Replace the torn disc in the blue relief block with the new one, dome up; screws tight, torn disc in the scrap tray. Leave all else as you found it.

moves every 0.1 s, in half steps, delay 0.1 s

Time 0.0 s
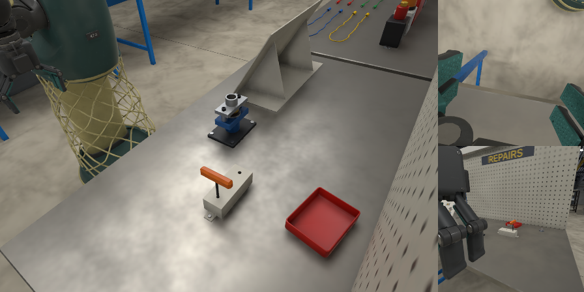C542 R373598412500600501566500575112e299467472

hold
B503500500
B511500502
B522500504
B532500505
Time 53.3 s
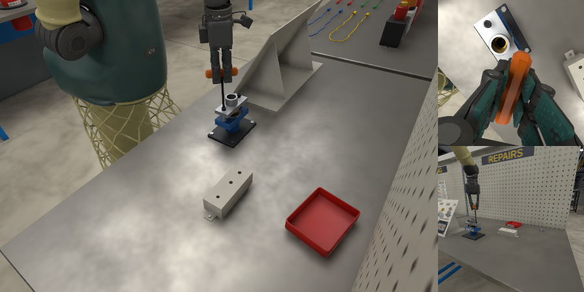C542 R495594424499600501508501400017e411459463

R500512500
hold
hold
R500506500500468500500
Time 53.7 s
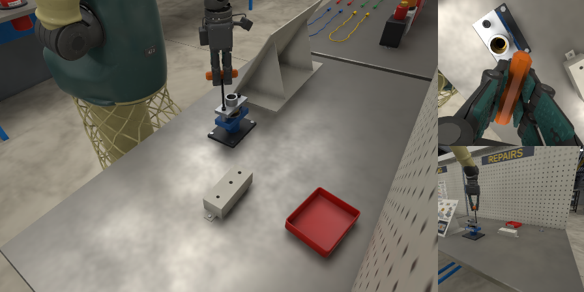C542 R495595424499600500508500400017e412459463

R500506500500434500500e475502435
R500506500502410499500
R499506498503394501500e458514387
R500506500503388501500
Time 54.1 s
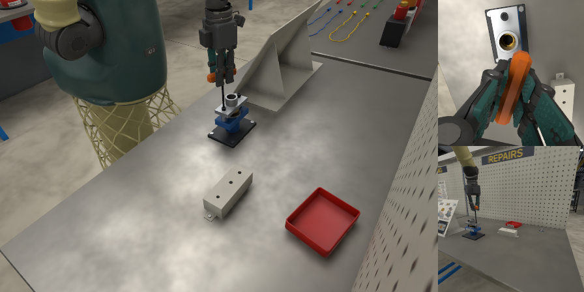C542 R495596424499600499556500417017e408459453

R502506499503384501500e459530379
R500506500503384501500
R500506500504384500500e462546379
R500506500504384500500
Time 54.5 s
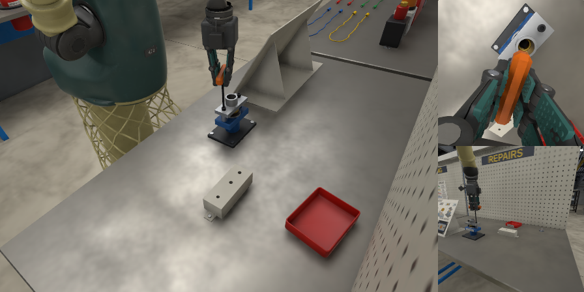C542 R495596424499600499599501488017e400464430

R500506500503384501500e471558385
R501506502504386502500
R501504502504386502500e481566398
R499506503504384502500
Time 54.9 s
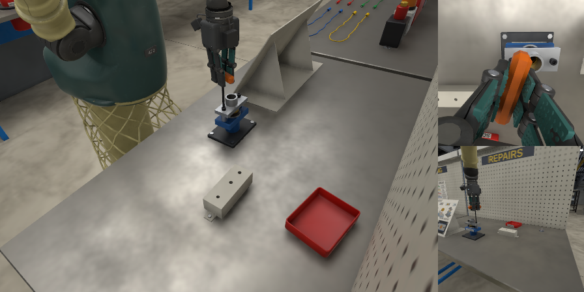C542 R495596424499600499575502567017e394475409

R498506501503384501500e486568412
R498506501503384501500
R498506501504384502500e492568429
R498506501502386503500
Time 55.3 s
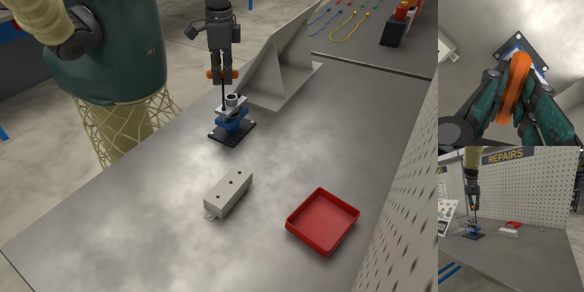C542 R495596424500600500498500600017e391487391

R498506501501386502500e498564442
R498506501501386502500
R497506499501388502500e498558453
R497506499501390502500
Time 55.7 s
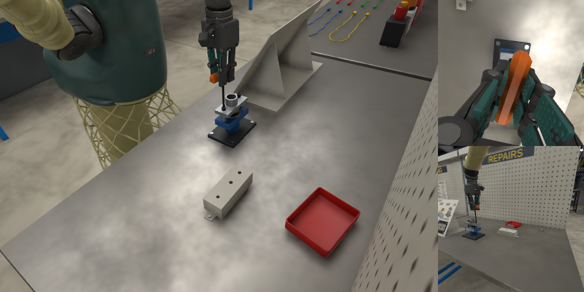C542 R495596425499600500424499565017e390500380

R497506499501390502500e502552463
R499506498501390502500
R499506498501390502500e503548467
R499506498500392500500
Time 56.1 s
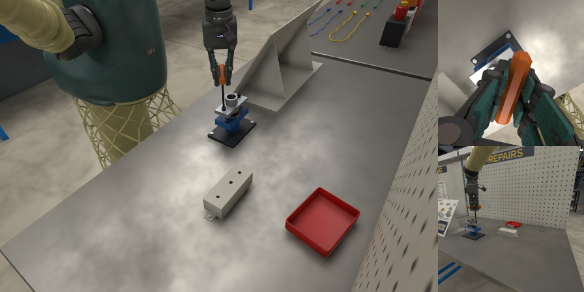C542 R495596425498600501401499489017e390510372

R499504498500390500500e503544475
R499504498500390500500
R499504498500390500500e502542477
R499506498500392500500
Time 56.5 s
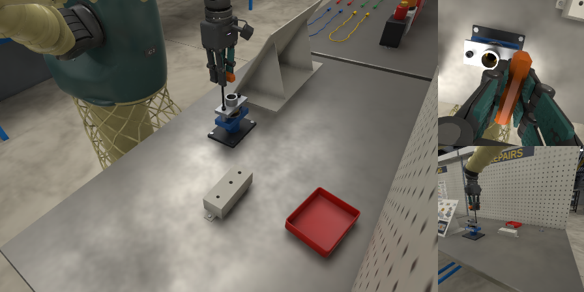C542 R494596425498600501440500420017e391519367

R499506498500394500500e504538481
R502506499500404500500
R502506499500426500500
R500504500500456500500
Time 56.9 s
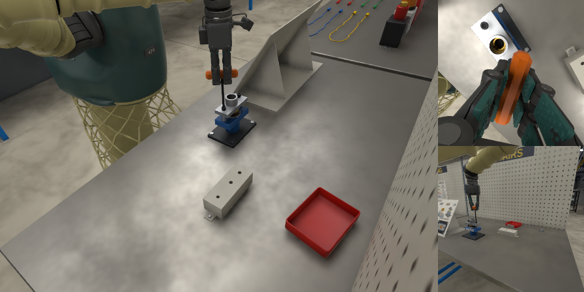C542 R494596424498600501509501400017e392526363

R500498500500496500500e498508497
R500492500500528500500
R500486500500546500500
R498486501500560500500
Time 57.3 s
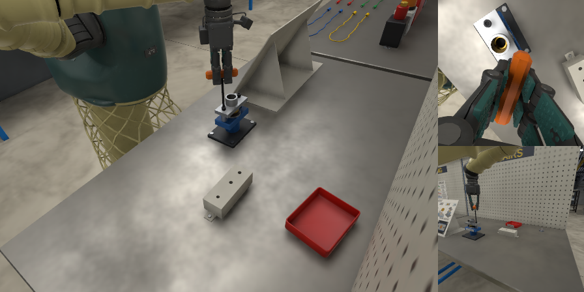C542 R494595424498600501506501400017e392527363

R499490503499582498500e494472513
R501496502499600498500e495470515
R501498502500604500500
R501498502500604500500e497462521
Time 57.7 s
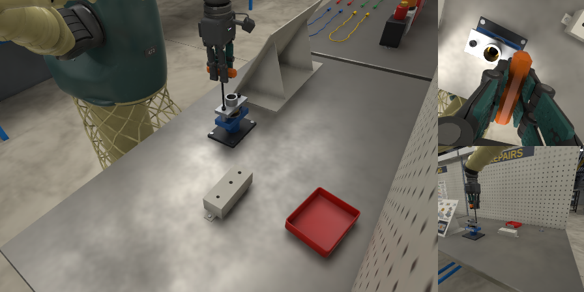C542 R494593424499600501445500417017e390521366

R501498502498606501500
R501498502500608500500e498462523
R501498502500608500500
R500500500500606500500e496460527
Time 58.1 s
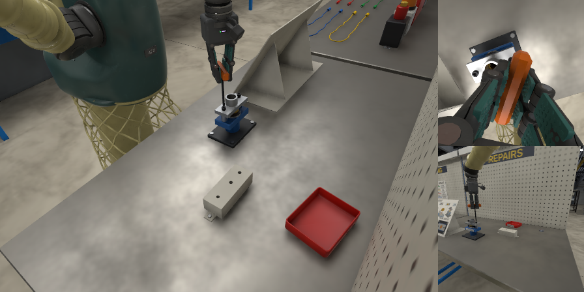C542 R495593425499600501402499482017e390512371

R501498502500606500500
R501498502498608501500e498454534
R501498502498610501500
R502500499500610500500e500450540
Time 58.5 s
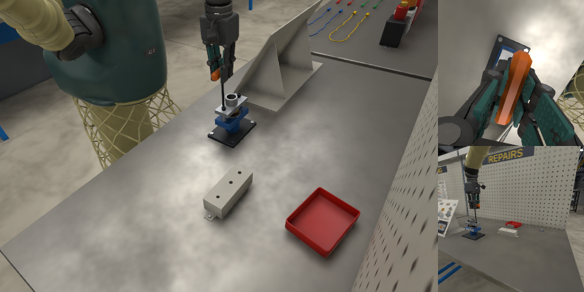C542 R495593425498600501419498559017e389503377

R502498499500612500500e501448545
R500498500500616500500e502444551
R501498502498618501500e505440559
R501498502498616501500
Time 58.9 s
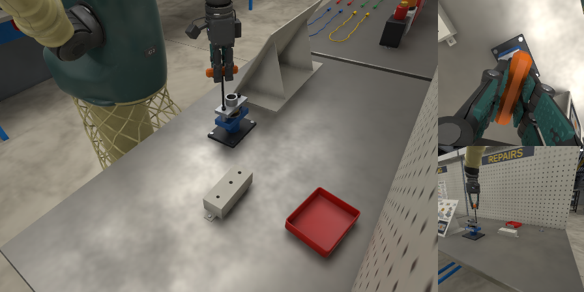C542 R495593424499600501492499600017e389491387

R502498499497616499500e508440571
R500498500499616498500
R497498499500616500500
R499498498500616500500e518442591
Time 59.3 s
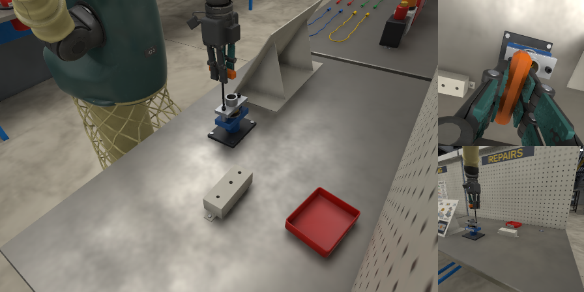C542 R495593424499600501572500569017e391478403

R500498500498616501500e522448593
R498500501498616501500
R498498501500616500500e528456606
R499498503499616498500e531462606
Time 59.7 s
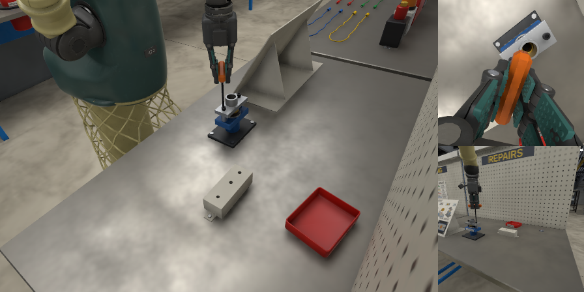C542 R495593424499600501599501489017e396466424

R498498501497616499500
R498500501498616501500e541476611
R499498503500610500500
R500498500500592500500
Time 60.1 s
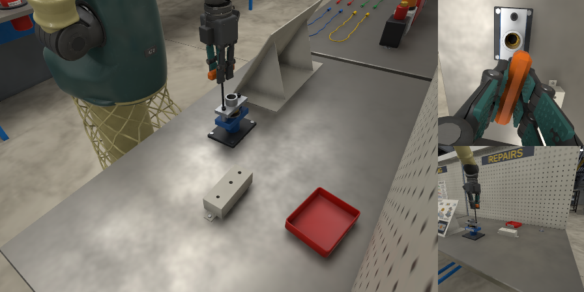C542 R495593424499600500555501416017e404459448

R500500500500568500500e530496564
R500502500500546500500
R500504500500528500500
R498506501
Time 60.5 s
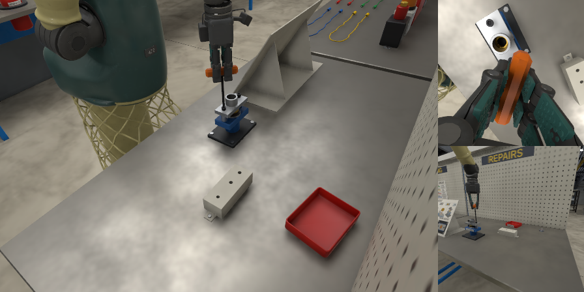C542 R495593424499600501511501401017e410458462

R498508501
R500512500500500500500
R500514500
hold
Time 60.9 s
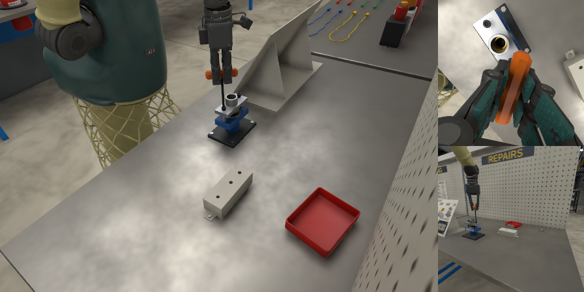C542 R495595424500600501508501400017e412459464

hold
R500506500500468500500e488502467
R500506500500436500500
R499506498500410500500e463508407
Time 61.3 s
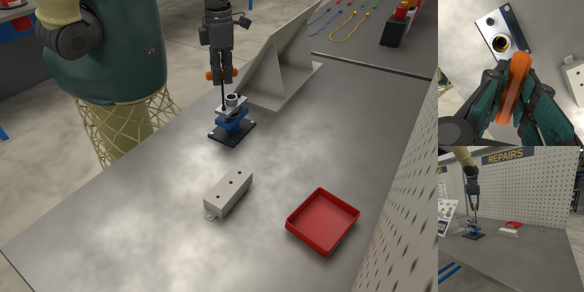C542 R495595424499600500523500403017e411459462

R500506500503392501500
R502506499503386501500
R502506499503386501500e460530380
R500506500503384501500
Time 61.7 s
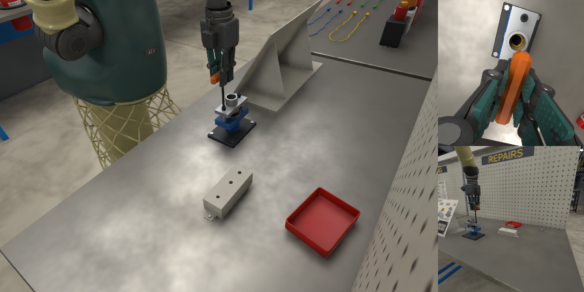C542 R495595424499600499585501447017e403461442

R500506500504384500500e462544379
R500506500504384500500
R500506500503384501500e472556387
R501506502503384501500
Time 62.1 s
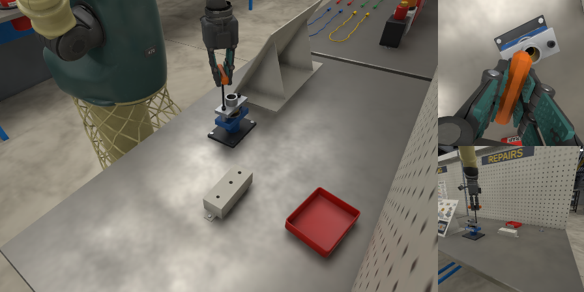C542 R495595424499600499595501530017e396469420

R501506502504384502500e480566396
R500506500504384502500
R498506501503386501500e486568412
R498506501503386501500
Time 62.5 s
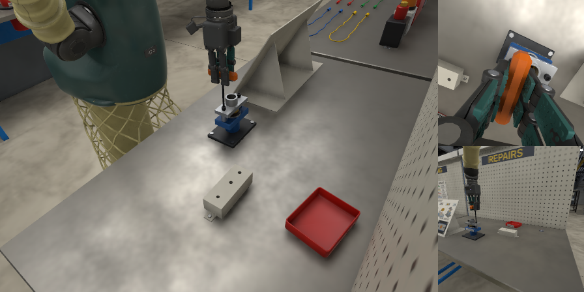C542 R495595424499600500540501592017e392481400

R498506501503384501500e495566429
R498506501502384503500e496568436
R498506501501384502500
R497506499501388502500e498560449
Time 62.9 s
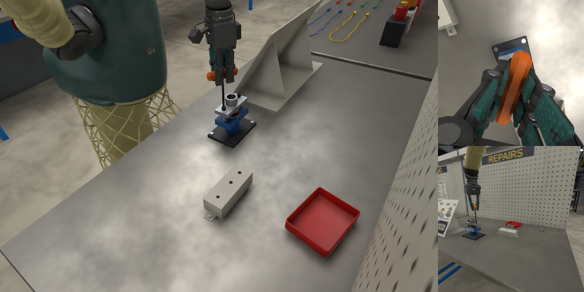C542 R495595425499600500457500590017e390494385

R497506499501388502500
R497506499501390502500e502554458
R497506499501390502500
R499506498500390500500e503548467
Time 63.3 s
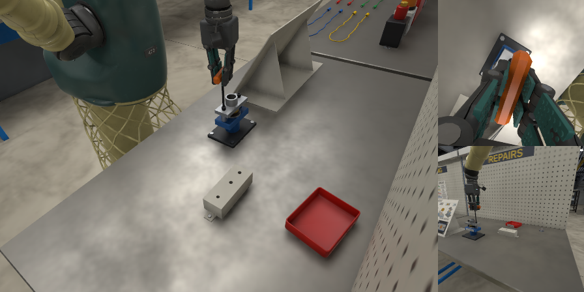C542 R495595425499600501404499529017e389505376

R499506498500392500500e504548469
R499506498498390501500
R499504498500390500500e505544475
R499504498500392500500
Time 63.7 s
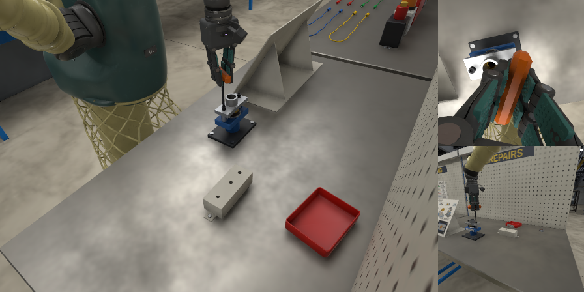C542 R494595425499600501413499450017e390514370

R501504497500392500500e505544478
R502504499500392500500
R502504499500392500500e504538481
R500504500500404500500
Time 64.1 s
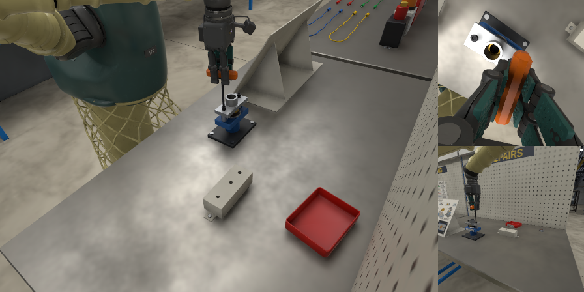C542 R494595425498600501476500403017e391523365

R499504498502426499500
R500504500500458500500
R500498500500496500500e501506497
R500492500500526500500e498496501
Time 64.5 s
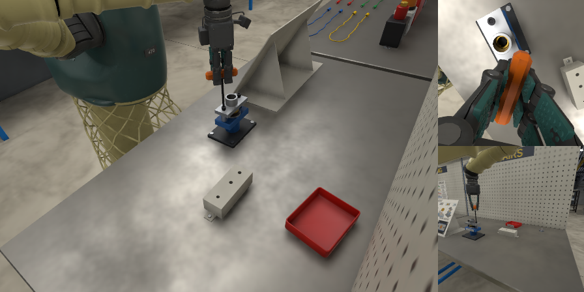C542 R494595424499600501519501402017e392527363

R500486500500544500500e494486506
R498486501500560500500e496476512
R499492503498582501500e495468515
R501494502498600501500e495462518
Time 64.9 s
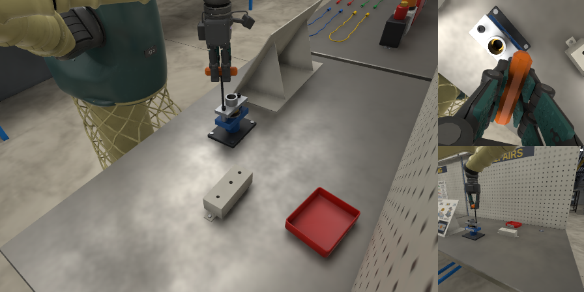C542 R494593424498600501481501402017e391525364

R501498502499606498500
R501498502499606498500e493464519
R501498502500606500500
R501498502500606500500e498462523
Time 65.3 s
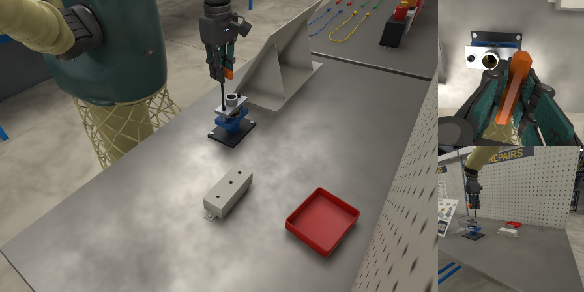C542 R494593424499600501417499445017e390516368

R501498502500606500500
R501498502500606500500e497458528
R501498502498608501500
R503500501498608501500e501452535
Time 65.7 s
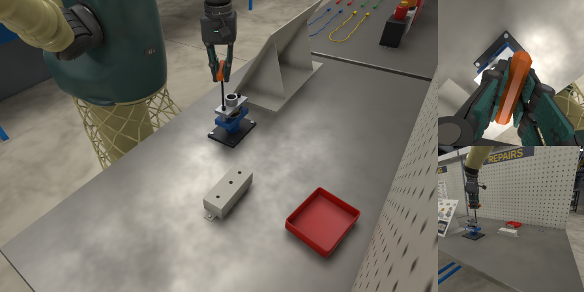C542 R495593425499600501403498522017e389508374

R503498501500610500500
R500498500500612500500e498450542
R500498500497612499500
R501500502498614501500e503446553
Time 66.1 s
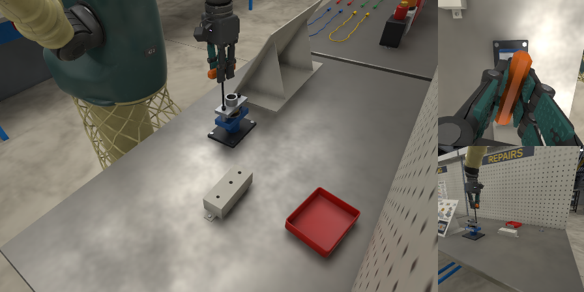C542 R495593424499600501451498587017e389497382

R501498502500616500500
R501498497500618500500e505442563
R501498497500618500500
R500498500498616501500e512440578
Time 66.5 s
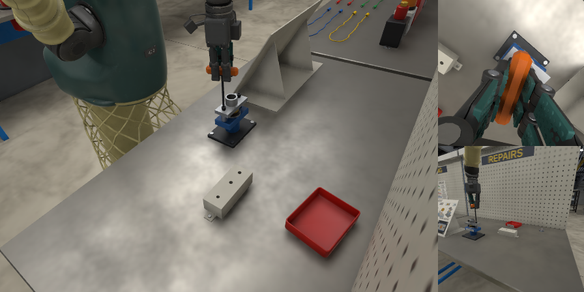C542 R495593424499600501536499593017e390484395

R500498500498616501500
R498498501499616498500e517444589
R498498501499616498500
R498498501498616501500e528452601
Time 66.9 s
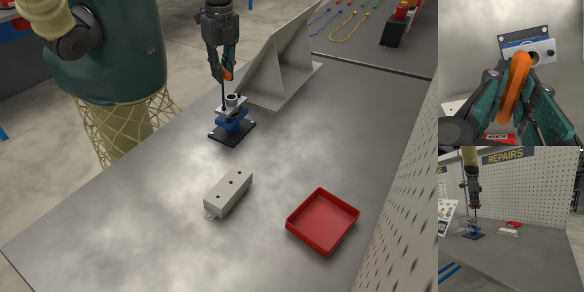C542 R495593424499600501595500532017e393471413

R500498500498616501500
R500500500500616500500e535462609
R498500501500616500500e536470608
R497498502498616501500
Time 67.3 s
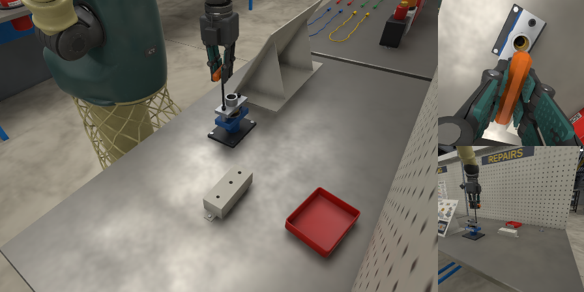C542 R495593424499600501585501447017e399462436

R499498503498608501500e540484605
R501498502497590499500
R500502500499570498500
R497502499500548500500
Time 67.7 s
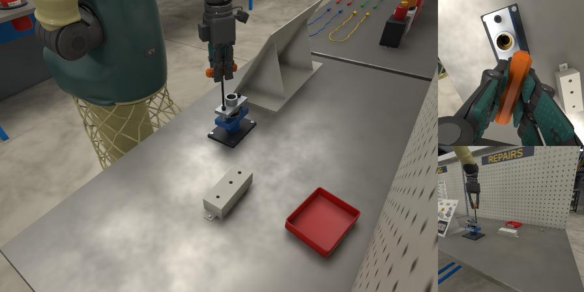C542 R495592424499600500526500403017e408458458

R498504501500528500500
R500506500
R500508500500502500500
R500512500e505502490
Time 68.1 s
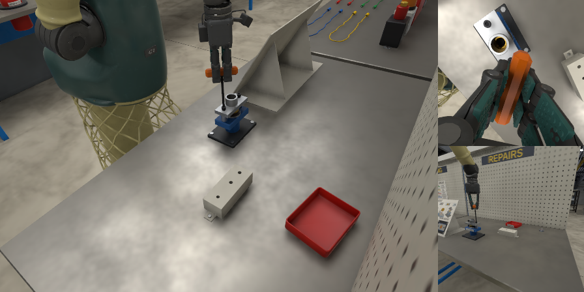C542 R495594424500600500508500400017e411458466

R499514503
hold
hold
R500506500500470500500
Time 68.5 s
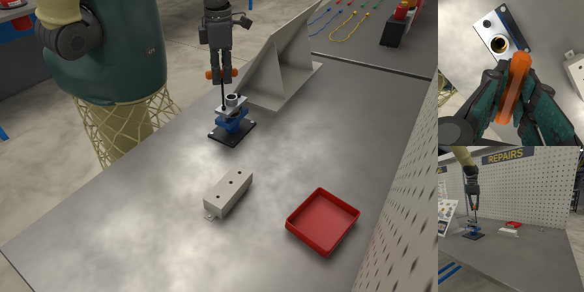C542 R494595424500600500508500400017e412458464

R502506499501436502500e475504433
R501506497503408501500
R501506497503394501500
R499506498502388499500e457520382
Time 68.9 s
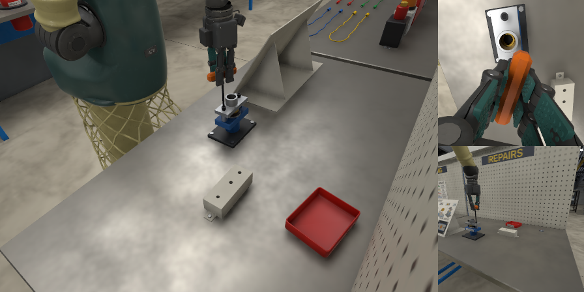C542 R495595424499600500556500417017e408459454

R500506500503386501500
R500506500503384501500
R500506500503384501500e463544381
R500506500503384501500
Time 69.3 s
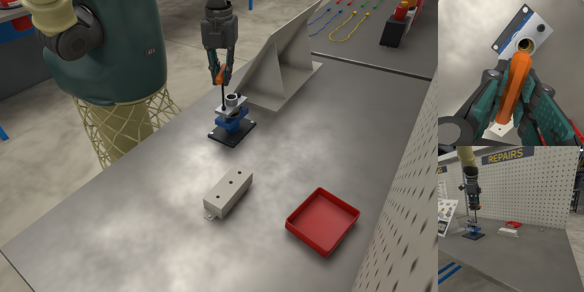C542 R495595424499600499599501488017e399464432

R500506500504386502500e473556384
R501506502504386502500
R501506502504384502500
R499506503504384502500e482568402
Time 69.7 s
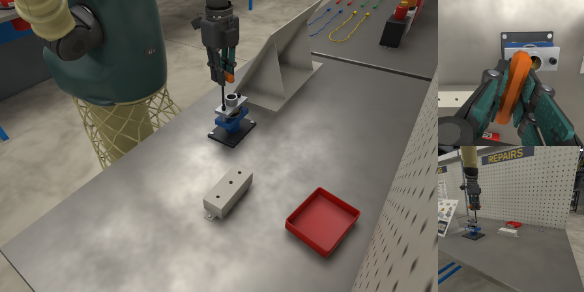C542 R495595424499600499574502567017e394474410

R498506501503384501500
R497506499504384502500e487570418
R498504501504384502500
R498504501501386502500e496564436
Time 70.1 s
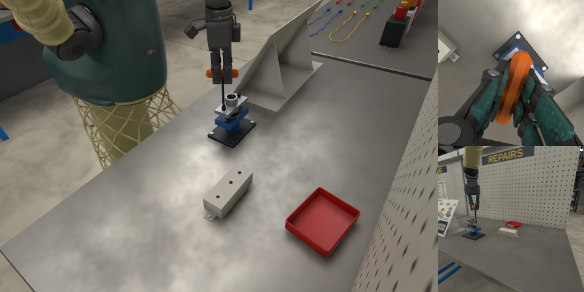C542 R495595424499600500498500600017e390487392

R498504501501384502500
R497504499501386502500e498560449
R497504499501390502500
R497504499501392502500e500554460
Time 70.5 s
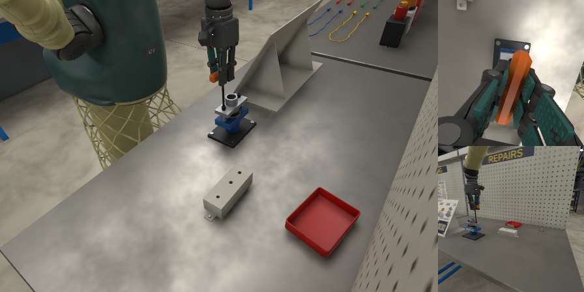C542 R495595425499600500424499565017e390500380

R497504499501390502500
R499504498501390502500e504548466
R499504498498390501500
R499504498498390501500e503544472
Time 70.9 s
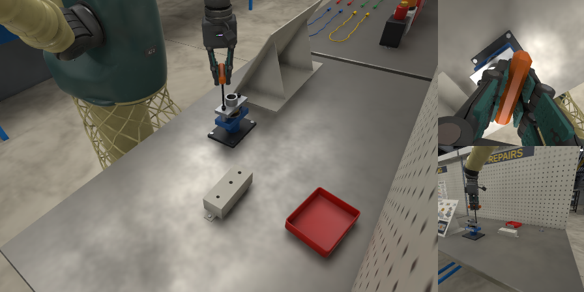C542 R495595425499600501401499489017e390510372

R499504498500390500500
R499504498500392500500e504544476
R499504498500390500500
R500504500500392500500e506540480
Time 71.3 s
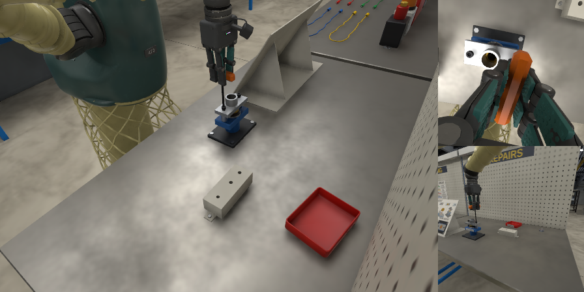C542 R494595425499600501440500420017e390519367

R502504499500394500500
R502504499500402500500
R500506500500426500500e501528487
R500504500500458500500
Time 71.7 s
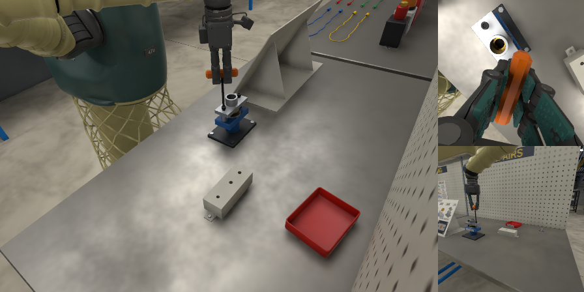C542 R494595424499600501509501400017e392525364

R499498498500496500500
R499492498500526500500
R498486501500544500500
R499486503498554501500e498480508
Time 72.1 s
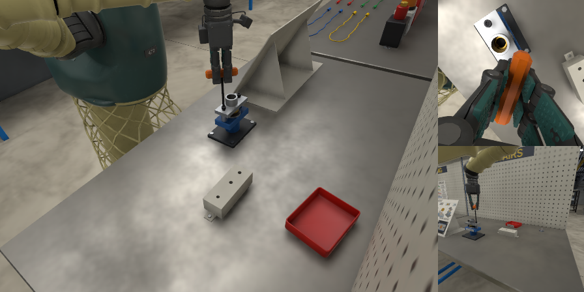C542 R494594424499600501506501400017e391527363

R501490502498560501500
R501496502500564500500
R501498502500566500500
R499498503500566500500e498480511
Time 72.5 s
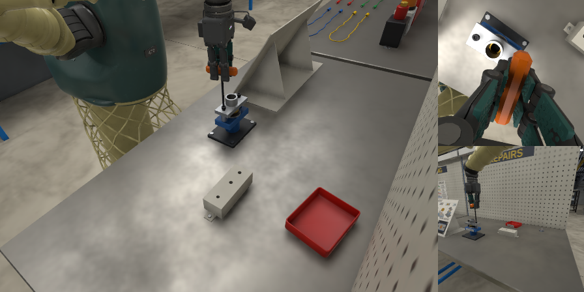C542 R494593424499600501461500408017e390522366

R501498502500566500500
R500500500500562500500
R500502500500546500500
R501504502500528500500e502494503
